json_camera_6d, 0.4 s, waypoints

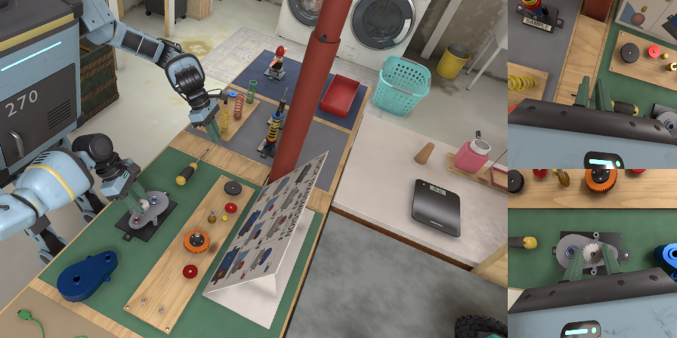R -316 95 965, 37 70 61, -15 69 -70, 34. L -126 -109 1155, 33 77 54, -33 63 -70, 12. Base. Camera 884, 16 -68 -71
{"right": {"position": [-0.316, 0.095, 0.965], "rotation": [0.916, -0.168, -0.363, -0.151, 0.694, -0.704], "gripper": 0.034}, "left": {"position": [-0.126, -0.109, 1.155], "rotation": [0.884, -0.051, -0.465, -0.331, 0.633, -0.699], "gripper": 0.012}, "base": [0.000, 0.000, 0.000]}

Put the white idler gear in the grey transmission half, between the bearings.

{"right": {"position": [-0.316, 0.097, 0.967], "rotation": [0.916, -0.169, -0.364, -0.152, 0.695, -0.703], "gripper": 0.022}, "left": {"position": [-0.126, -0.109, 1.155], "rotation": [0.884, -0.051, -0.465, -0.331, 0.633, -0.699], "gripper": 0.012}, "base": [0.000, 0.000, -0.001]}
